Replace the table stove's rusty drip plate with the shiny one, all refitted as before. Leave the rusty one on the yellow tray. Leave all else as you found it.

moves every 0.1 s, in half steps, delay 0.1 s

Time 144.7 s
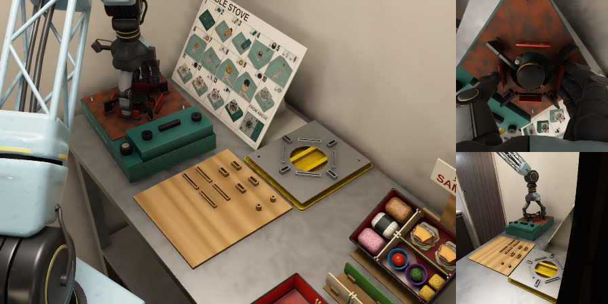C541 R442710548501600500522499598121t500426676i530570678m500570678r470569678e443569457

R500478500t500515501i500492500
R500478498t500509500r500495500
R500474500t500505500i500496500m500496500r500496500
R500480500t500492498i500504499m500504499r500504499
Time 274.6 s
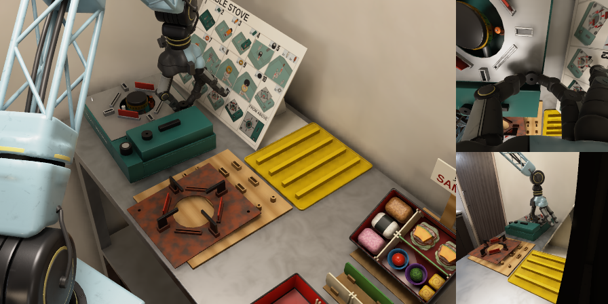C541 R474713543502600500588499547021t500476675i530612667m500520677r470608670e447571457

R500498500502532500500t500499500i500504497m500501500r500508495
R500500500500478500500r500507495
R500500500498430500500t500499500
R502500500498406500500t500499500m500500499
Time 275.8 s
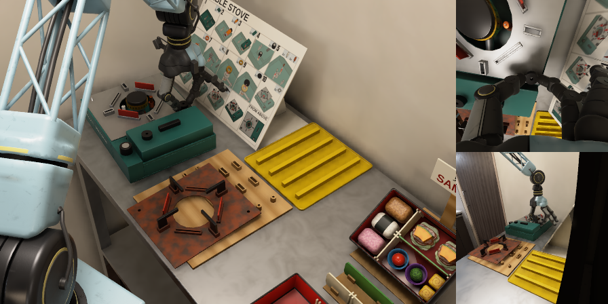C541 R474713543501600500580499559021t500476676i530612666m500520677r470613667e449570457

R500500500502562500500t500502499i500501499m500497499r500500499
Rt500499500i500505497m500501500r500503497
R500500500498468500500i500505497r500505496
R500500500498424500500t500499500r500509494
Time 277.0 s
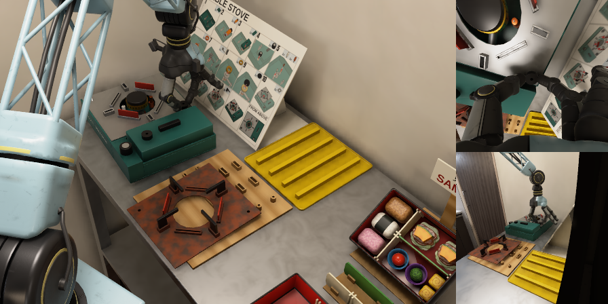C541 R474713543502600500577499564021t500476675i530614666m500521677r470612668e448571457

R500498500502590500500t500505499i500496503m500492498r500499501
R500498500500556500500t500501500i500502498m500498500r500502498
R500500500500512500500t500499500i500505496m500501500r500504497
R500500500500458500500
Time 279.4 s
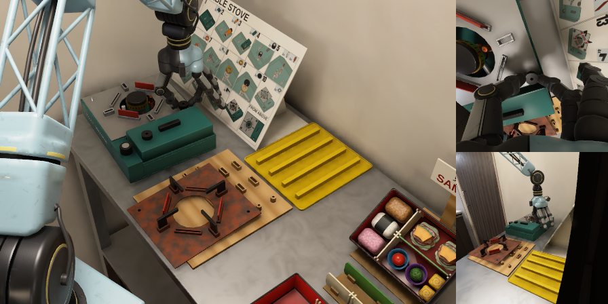C541 R474713543501600500599499516023t500475676i530598675m500521678r470603674e443571458

R502500500498404500500t500499500
R502500500500400500500t500497500i500501499m500502500r500501500
R500498500500420500500t500503499i500525483m500496499r500519486
R500498498500454500500t500507498i500519487m500490497r500516488
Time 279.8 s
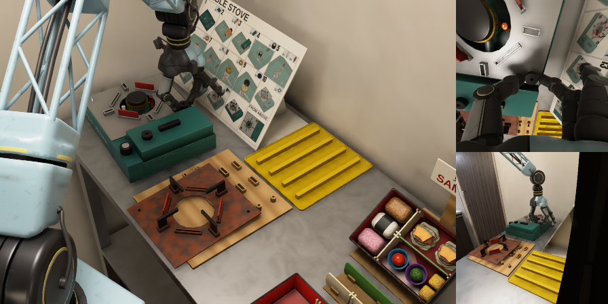C541 R474713543501600500569499572027t500473676i530599675m500523678r470605672e451570456

R500500500500504500500t500510497i500506496m500486495r500508494
R500500500500558500500i500496503m500488496r500495503
R500500500500590500500i500497502r500492506
R500500500502600500500i500501500r500492506
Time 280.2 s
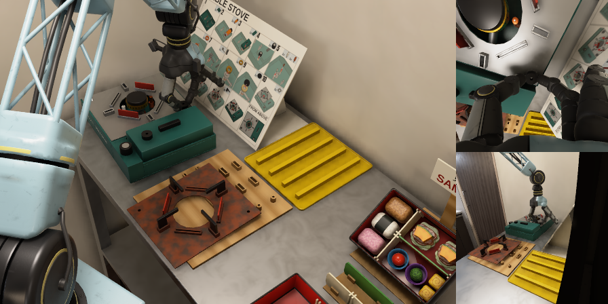C541 R474713543502600499569499572021t500476675i530609669m500520677r470617664e451570456

R500500500502592500500t500505499m500492498r500496503
R500500500500560500500t500502500i500501499m500498500r500501499
R500500500500518500500t500499500m500501500r500504497
R500500500500462500500i500498502
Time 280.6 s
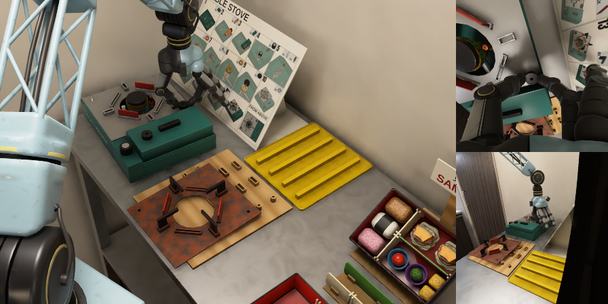C541 R474713543501600499599499517022t500476675i530609669m500521678r470610669e443571458

R500500500500420500500t500499500i500497502
R500500500500402500500t500499500i500498502m500500499
R500500500500402500500i500507495m500501500r500511491
R500498498500426500500t500503499i500515488m500495499r500509493
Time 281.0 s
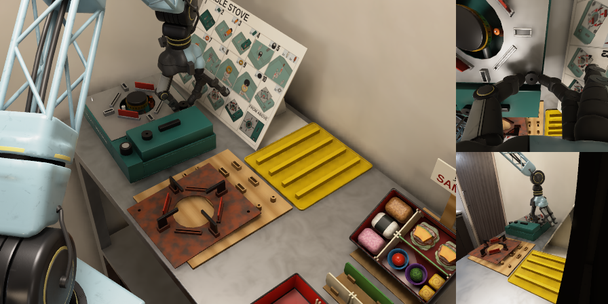C541 R473713543501600500573499568026t500474676i530608670m500523677r470614666e451570456

R502498498500462500500t500507498i500511491m500490497r500501499
R500500500500516500500t500509498i500504497m500487496r500494505
R500500500500568500500t500507498i500498502r500492506
R500500500500594500500t500507498i500496503r500492506
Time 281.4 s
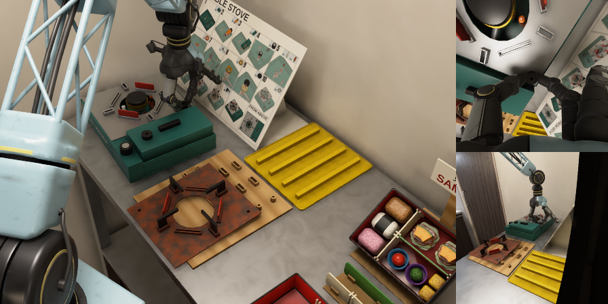C541 R474713543501600500560499580021t500476675i530615666m500520677r470619662e453570456

R500500500500600500500i500496503r500492506
R500500500500586500500t500504499i500499501m500493498r500497502
R500500500502552498500t500501500i500502499m500499500r500503498
R500500500502506498500t500499500m500501500r500504497
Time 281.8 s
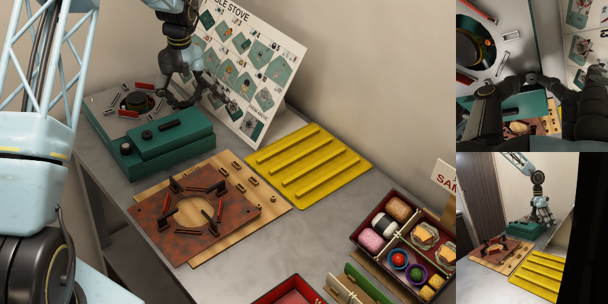C541 R474713543501600499597499523021t500476675i530611668m500520677r470611668e444571458

R500500500500452500500r500505496
R500502500498414500500t500499500m500501500r500504497
R500500500498402500500t500498500
R500498500500404500500t500500501i500512490r500513489
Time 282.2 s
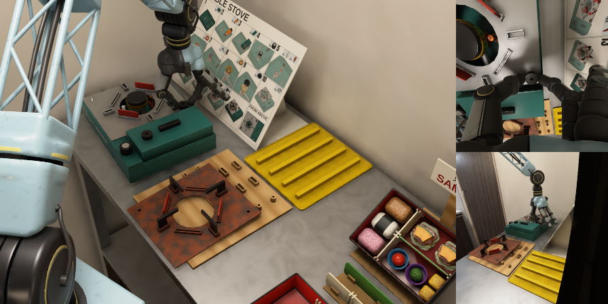C541 R474713543502600500583499556026t500474675i530613667m500523678r470612667e449570457

R502498500500434502500t500504499i500509492m500494498r500510492
R502500498500472502500t500507498i500503497m500489497r500503497
R498500500500526500500t500508497i500492506m500488496r500495504
R500500500500574500500i500492506r500492506
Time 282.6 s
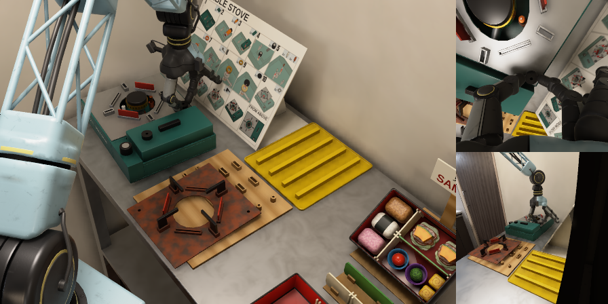C541 R474713543501600500554499584022t500475675i530620660m500521677r470621661e454570456

R498500500500596500500t500508498i500492506m500489497r500492506
R500500500500600500500i500492505r500492506
R500500500500580500500t500504499i500498502m500494498r500499501
R500500500500546498500t500500499i500504497m500500499r500504497
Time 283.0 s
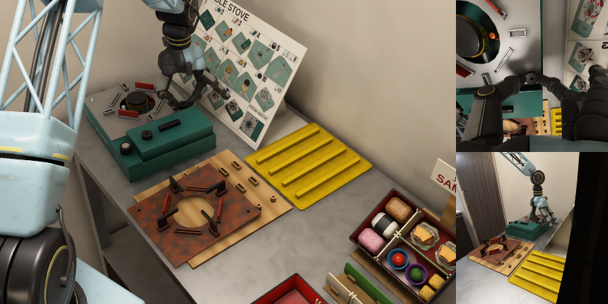C541 R474713543501600499594499535021t500476675i530611668m500520677r470612668e445571457

R500500500500496498500t500499500m500501500
R500500500500442500500t500499500
R500500500500410500500t500499500m500501500r500504497
R500500500500400500500t500498500
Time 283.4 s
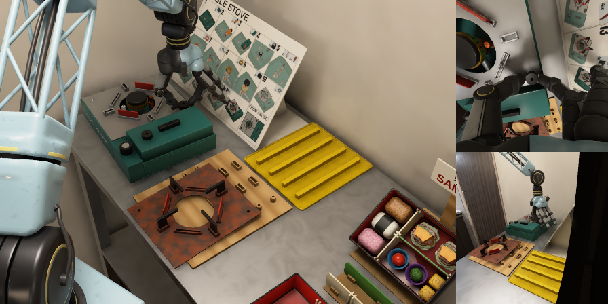C541 R474713543502600499594499534024t500475675i530614665m500522677r470612667e445571458

R500498500500408500500t500501500i500510492m500499500r500512490
R502498498498442502500t500505499i500507495m500493498r500509493
R502500498498474502500t500508498i500497502m500489497r500502498
R498502500500492500500t500508498m500489497r500494505
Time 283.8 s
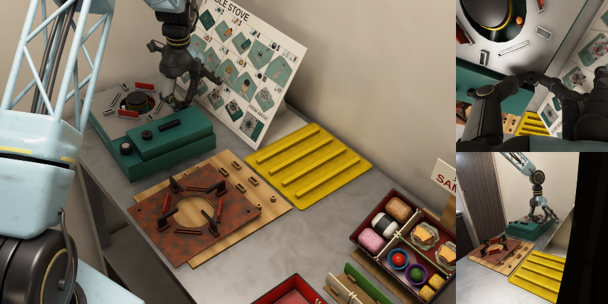C541 R474712543502600500556499583024t500474675i530621660m500522677r470621661e453570456

Ri500492506m500489497r500492506
Rt500507498i500492505r500492506
R500500500i500492505m500488496r500492506
R500500500500510500500i500492505r500492505
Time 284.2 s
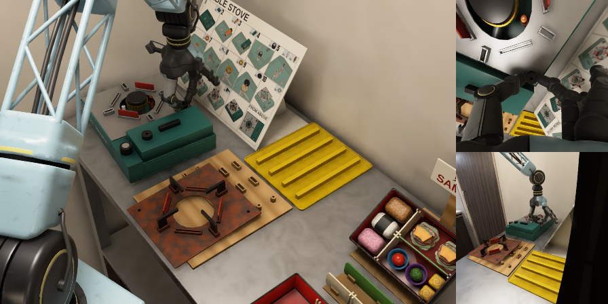C541 R474713543502600500553499585021t500476675i530612667m500520677r470613666e454570456

R500500500500546500500i500492505
R500500500500580500500i500492505r500497502
R500500500502596500500i500491504r500495502
R500500500502598500500i500494503m500490497
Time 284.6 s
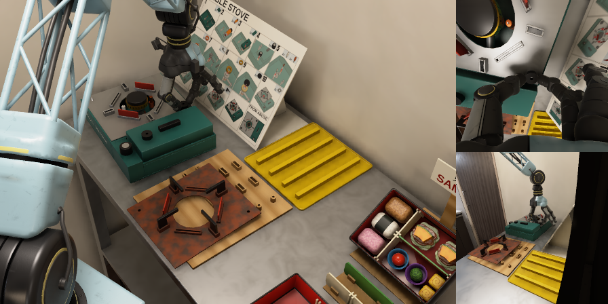C541 R474713543501600499577499564021t500476675i530602673m500520677r470606671e450570457

R500500500502574500500t500503499i500500499m500495499r500499501
R500500502500538500500t500499500i500505498m500501500r500504498
R500500502500484500500
R500502500500432500500t500499500
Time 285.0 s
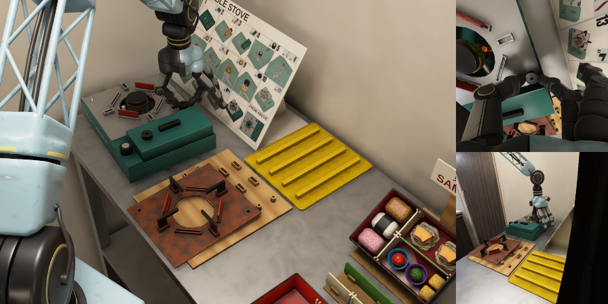C541 R474712543501600500599499515022t500476675i530599674m500521677r470604672e443571458

R500500498500406500500t500499500m500500499
R500500498498400500500t500498500m500501500
R500500500498414500500t500501500i500522485m500498500r500519486
R500500500500448500500t500505499i500518488m500492498r500514490
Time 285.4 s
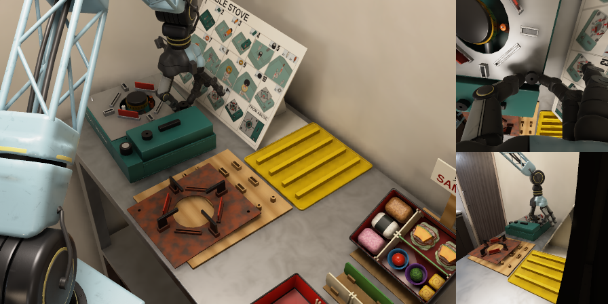C541 R473713543501600499566500575026t500474675i530603673m500523677r470606671e452570456

R500498500502494500500t500508498i500505496m500487496r500503498
R500498500500548500500i500496503
R500500500500586500500t500508498i500495504m500488496r500492506
R500500500502598500500i500499501r500492505
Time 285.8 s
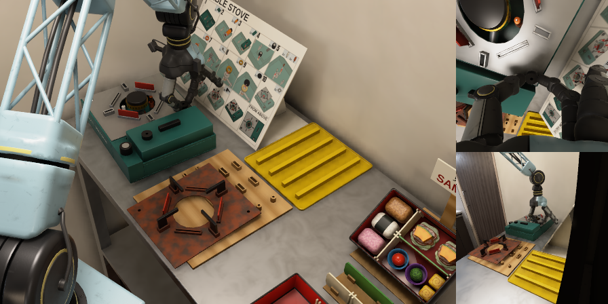C541 R474713543501600500567499574022t500476675i530611668m500521677r470615665e451570456

R500498500502596500500t500506498m500491497
R500498500500566500500t500502499m500497499r500501499
R500500500500528498500t500499500m500501500r500506496
R500500500500474498500
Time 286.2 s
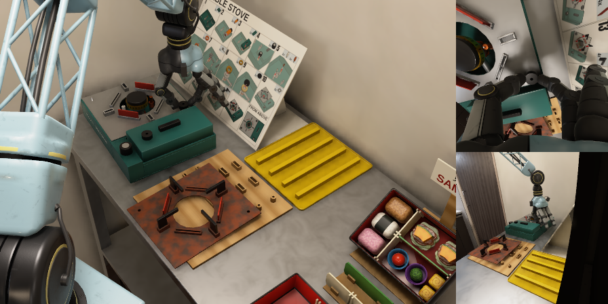C541 R474713543501600500599499517022t500476675i530610669m500521677r470609669e443571458

R500498500500426500500t500499500
R502500500498404500500t500498500m500500499
R500500498498400500500m500501500
R500500498500420502500t500503500i500514489m500497500r500510492
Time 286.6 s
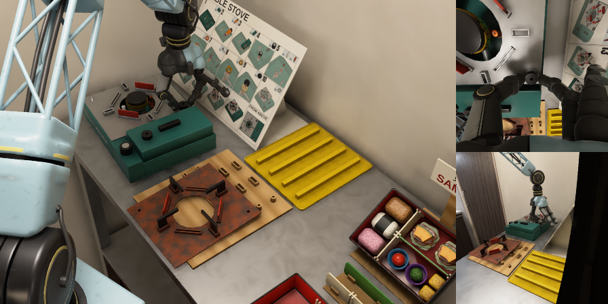C541 R474713543502600500582499557025t500474675i530610669m500522677r470613666e448570457

R500498500500454502500t500506499i500511491m500491498r500505496
R502498500500504500500t500509498i500504497m500487496r500496503
R500500500500558500500i500494505
R498500500500590500500t500508497i500492506m500489496r500492506
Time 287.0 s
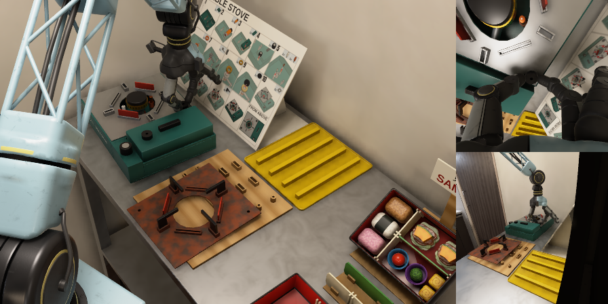C541 R474713543501600500558499582022t500475675i530620662m500520677r470618663e453570456

R500500500500600500500t500508498i500492506r500492505
R500500500502592500500t500505499i500497502m500492498r500495503
R500500500502560498500t500501500i500502498m500498500r500501499
R500500500500518498500t500499500i500505497m500501500r500505497
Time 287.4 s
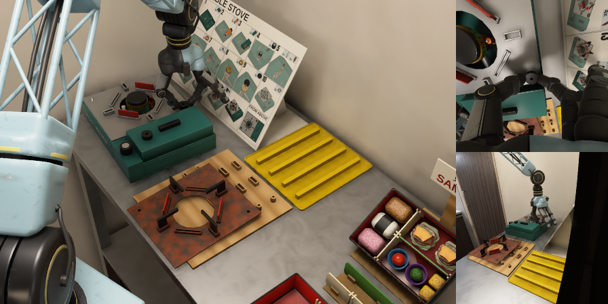C541 R474713543501600500597499526021t500476675i530611668m500520677r470608670e444571458

R500500500500462500500
R500500500500420500500t500499500
R502500500498402500500t500498500m500500499
R500500500498402500500t500499500i500507494m500501500r500511491
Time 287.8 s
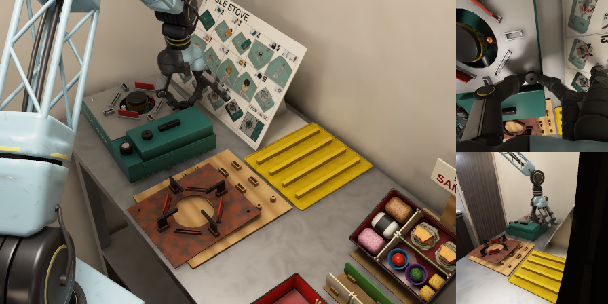C541 R474713543502600500590499544024t500474676i530615665m500522678r470613667e446570457

R500500500500428500500t500504499i500508494m500495499r500510492
R500498498500462500500t500508498i500500499m500490497r500502498
R500498498500516502500t500509497i500492506m500487496r500492506
R500500500500568502500i500492506r500492506
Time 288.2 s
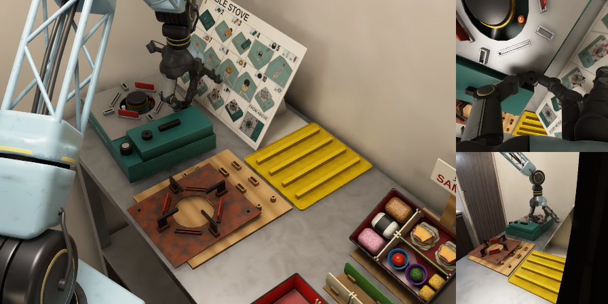C541 R474713543502600500554499584022t500475675i530621660m500521677r470621660e453570456

R500500500500594500500t500507498i500492505r500492506
R500500500500598498500i500492505r500492505
R500500500502586498500t500504499i500497502m500493498r500496502
R500500500502552500500t500501500i500503498m500499500r500503498
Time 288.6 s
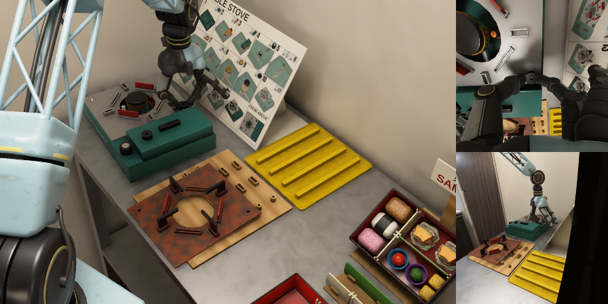C541 R474713543501600499592499538021t500476675i530609668m500520677r470610668e446571457

R500500500500506500500t500499500i500506497m500501500r500506496
R500500500500452500500
R500500500500416500500t500499500m500501500
R500500500498402500500t500499500
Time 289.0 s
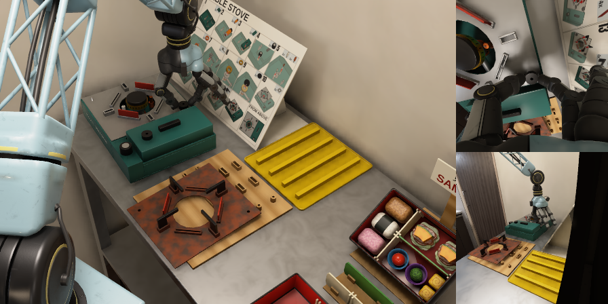C541 R474713543501600500592499539024t500475675i530615665m500522677r470613666e447570457

R500500500498404500500i500510491r500511491
R500500500500434500500t500504499i500509493m500494499r500508494
R502498498500468500500t500507498i500503498m500489497r500499501
R500500498500488500500t500509497i500492506m500488496r500492506
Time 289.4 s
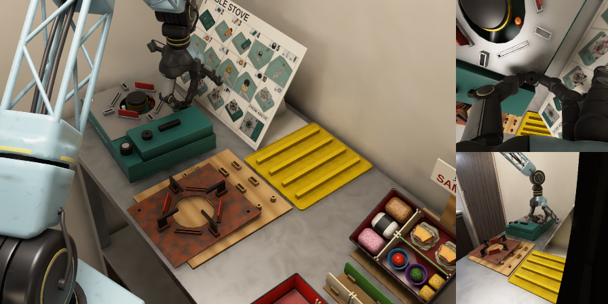C541 R474713543502600500557499582025t500474675i530621660m500522677r470621660e453570456

R500500500t500507498i500492506
Rt500508498i500492506m500488496r500492505
Ri500492505r500492505
R500500500500506500500i500492505m500487496r500492505
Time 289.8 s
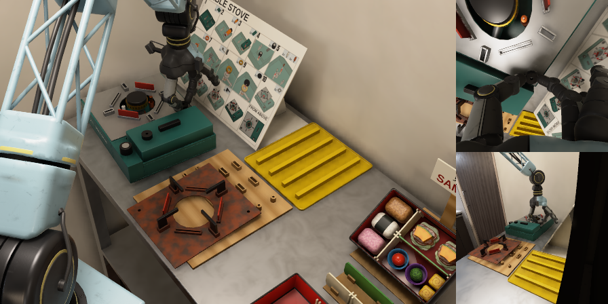C541 R474713543502600500552499585021t500476675i530614666m500520677r470612666e454570456

R500500500500538500500t500510497i500492505m500485494r500492505
R500500500500576500500i500492505m500484494r500492505
R500500500502596500500t500511497i500492505r500492504
R500500500502600500500i500494503r500492504
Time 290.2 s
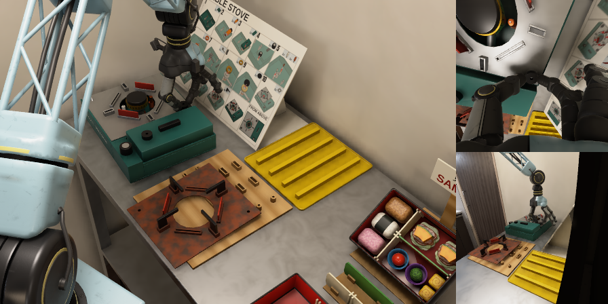C541 R474713543502600499581499559020t500477675i530603673m500520677r470601673e448570457

R500500500502580500500t500505498i500499500m500492497r500499501
R500500502500544500500t500500499i500504498m500499500r500505498
R500500500500494500500t500499500i500505497m500501500
R500502500500442500500t500499500r500503498
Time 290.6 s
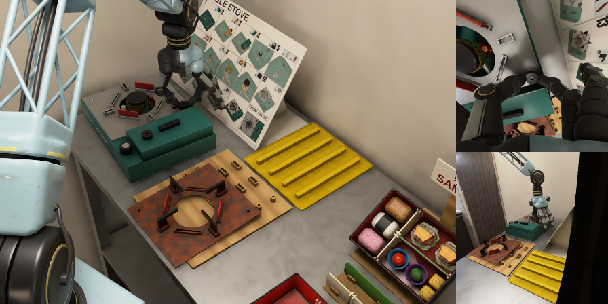C541 R474713543501600500599499516021t500476675i530600674m500521677r470599674e443571458

R500500500500410500500t500499500
R500500500500402500500t500498500m500501500
R500500500498410500500t500501500i500521485m500497499r500522484
R500500498498440500500t500507498i500516489m500490497r500518488
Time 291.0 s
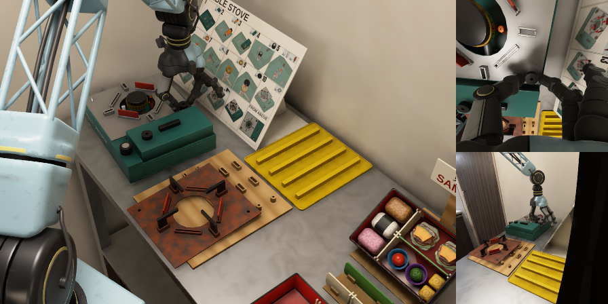C541 R473713543501600500575499566026t500474675i530603672m500523678r470602673e450570456

R500500500500482500500t500511497i500505497m500484495r500506496
R500498500502538500500t500511496i500492506m500484494r500493505
R500498500502580500500t500510497i500492506m500484494
R500500500500596500500i500492505r500492505
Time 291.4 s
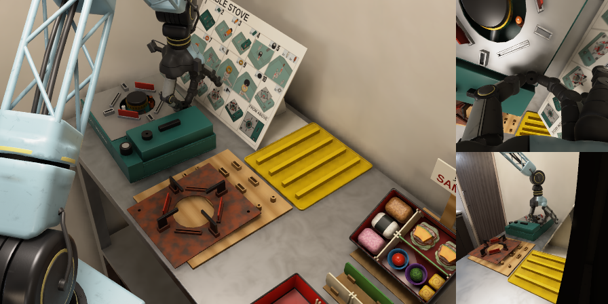C541 R474713543501600500565499576021t500476675i530614665m500520677r470614665e452570456

R500498500500598500500i500493504m500486495r500493504
R500498500500574500500t500504499i500499501m500494498r500499501
R500500500500538498500t500499500i500504497m500499500r500504497
R500500500500486498500i500505497m500500499r500505497
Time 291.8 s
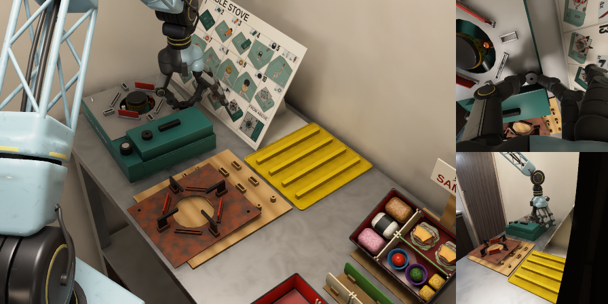C541 R474713543501600499598499520021t500476675i530607670m500521677r470607670e444571458

R500500498500434500500t500499500
R502500498500408500500t500499500m500500499
R500500500500402500500t500498500m500501500
R498500500498414500500t500502500i500512490m500498500r500512491
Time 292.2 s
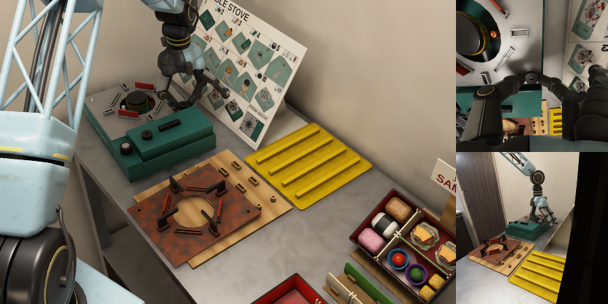C541 R474713543502600500584499554024t500474675i530612667m500522677r470612667e448570457

R500500500498448502500t500507498i500507495m500490497r500507495
R502500498500494502500t500512497i500497502m500484495r500497502
R500500500502548500500m500485495
R500500500502584500500i500492506m500485495r500492506
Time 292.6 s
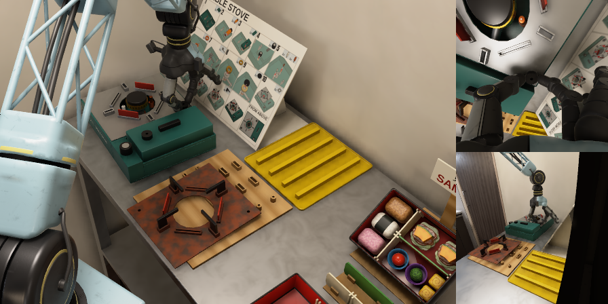C541 R474713543501600500557500582022t500475675i530618663m500521677r470618662e453570456

R500500500500598500500i500492505r500492505
R502502498500596500500t500510497i500492505m500484495r500492505
R500502500500562500500i500492505r500492505
R500502500500524500500i500492505r500492505
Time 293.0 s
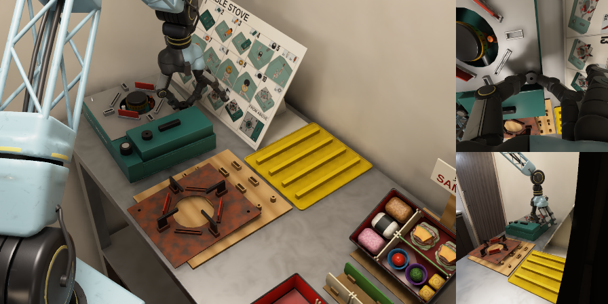C541 R474712543501600500596499529019t500477675i530607670m500519677r470607670e445571457

Rt500505498i500494503m500492497r500493504
R500504498t500503499i500500499m500496499r500500499
R500500500i500506496r500506496
Ri500509495m500495499r500509495
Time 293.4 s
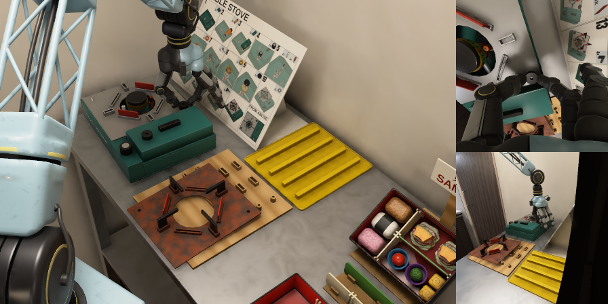C541 R474712543501600500598499519020t500477675i530599674m500520677r470599674e443571458

Ri500508495r500508495
Ri500506497r500506497
R500500500i500504498m500494498r500504498
hold
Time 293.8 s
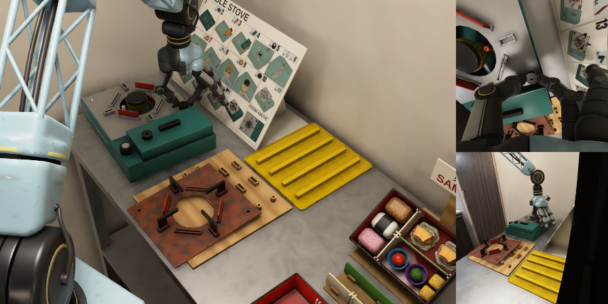C541 R473712543501600500598499519020t500477675i530610668m500520677r470610668e443571458

Ri500501499r500501499
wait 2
Rt500502500m500497499
Rt500499500i500500501m500499500r500500501
Rm500501500
Rt500499500
Rt500499500m500501500r500499500
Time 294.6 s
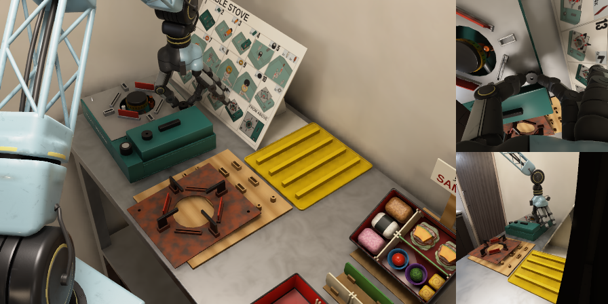C541 R473712543501600500598499519022t500476675i530613667m500521677r470613667e443571458

Rt500498500m500502500r500502498
Rt500495500i500500499m500504500
Ri500501499m500505500r500503498
Rt500497500i500503497m500503500r500507495
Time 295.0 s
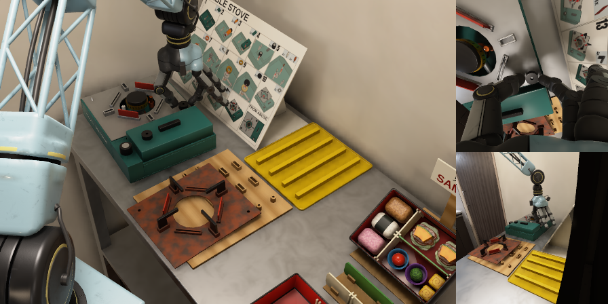C541 R473712543501600500598499519027t500473675i530611668m500524677r470609670e443571458

Ri500508494m500502500
R500494500t500499500i500509493
R500486498i500509493r500505496
R500476498i500506495m500501501r500505496
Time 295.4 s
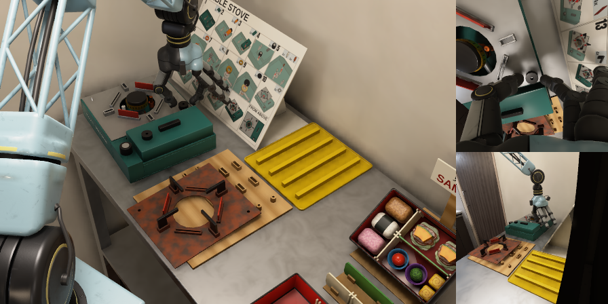C541 R473711543501600500598499519032t500471675i530621661m500527677r470615665e443570457

R500466498r500505496
R499460494t500498500i500502498m500502500r500505496
R494458487500496500500m500501500r500505496
R490466483500478500500r500505495
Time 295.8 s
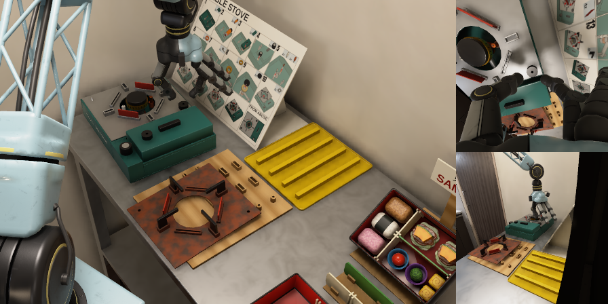C541 R473704542501600500598499519034t500470675i530624658m500528678r470620661e443567455

R487482478498452500500r500504496
R486494472498436500500r500504496
R481500463500430500500r500503497
R477498459500428500500
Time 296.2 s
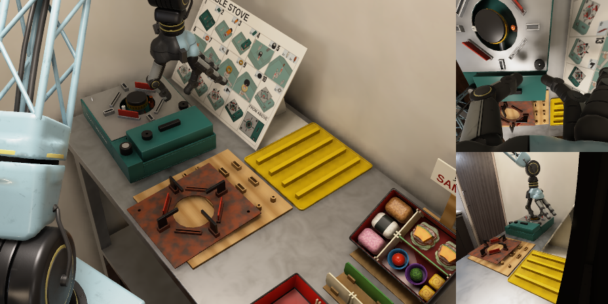C541 R470700537501600500584499554036t500469675i530624657m500528678r470620661e444561450

R478498457500428502500
R479500459498428502500r500503497
R479500459498428502500r500503497
R477500459498428500500r500503497
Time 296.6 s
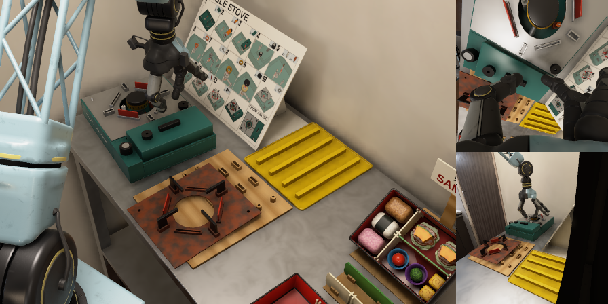C541 R465700527501600500536500593036t500469675i530624657m500528678r470618663e451553442

R478500457500428500500r500503497
R478498457500428500500r500503497
R480498457498428500500r500504496
R477500459498430500500
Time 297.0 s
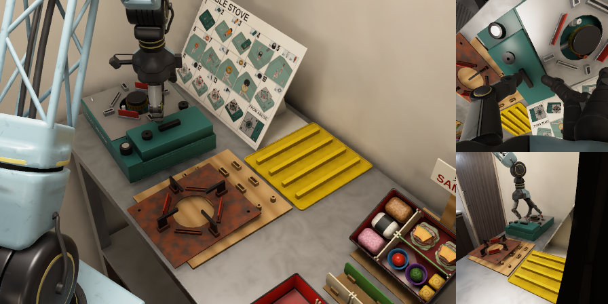C541 R460700517501600500482500598036t500469675i530624657m500528678r470615665e455549436

R477500459498430500500r500506495
R479500459498430500500
R481500461498432502500
R482500467498442502500r500505496
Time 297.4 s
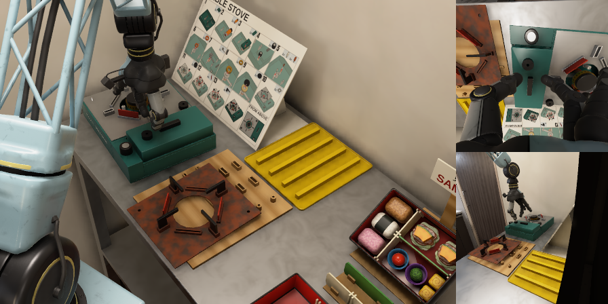C541 R455700510502600500439501579036t500469675i530624657m500528678r470617663e458546432

R489502476500460500500r500505496
R492502487500478500500r500505496
Rr500504496
R500500500498498500500r500503497
